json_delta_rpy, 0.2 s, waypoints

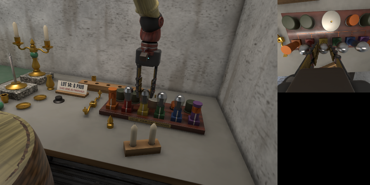R 591 -257 126, 0 -2 -100, -3 -100 2, 39. Camera -91 -339 423, 90 15 -40, 19 -98 8

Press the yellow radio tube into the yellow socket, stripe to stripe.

{"arm": {"position": {"x": 1.0, "y": -0.5, "z": 0.0}, "rotation": {"roll": 0.0, "pitch": 0.1, "yaw": 0.0}, "grip": 0.38}}
